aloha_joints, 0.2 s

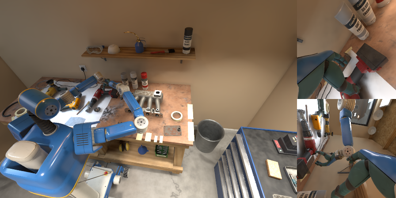R joints 44 75 -29 110 106 -22 -70, 642 -178 274, 85 25 -47, -3 91 42, 96, tips 16 -12 123, 21 106 124, 4 107 126. L joints 85 11 -50 40 40 -81 33, 751 -1 113, -10 22 -97, -99 5 12, 78, tips 15 0 124, 21 -94 125, 4 -93 125. Torso joints 598. Base. Camera -311 -716 1064, 69 17 -70, 18 -98 -7
[1.481, 0.187, -0.872, 0.690, 0.703, -1.414, 0.579, 0.81, 0.015, 0.000, 0.124, 0.021, -0.094, 0.125, 0.004, -0.093, 0.125, 0.763, 1.300, -0.514, 1.928, 1.853, -0.384, -1.217, 1.00, 0.016, -0.012, 0.123, 0.021, 0.106, 0.124, 0.004, 0.107, 0.126, 0.598, 0.000, 0.000, 0.000]

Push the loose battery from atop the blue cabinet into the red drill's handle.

[1.458, 0.272, -0.850, 0.892, 0.713, -1.540, 0.626, 0.81, 0.015, 0.000, 0.124, 0.021, -0.093, 0.125, 0.004, -0.093, 0.125, 0.759, 1.301, -0.510, 1.928, 1.857, -0.385, -1.222, 1.00, 0.015, -0.012, 0.123, 0.022, 0.106, 0.124, 0.004, 0.106, 0.126, 0.598, 0.000, 0.000, 0.000]
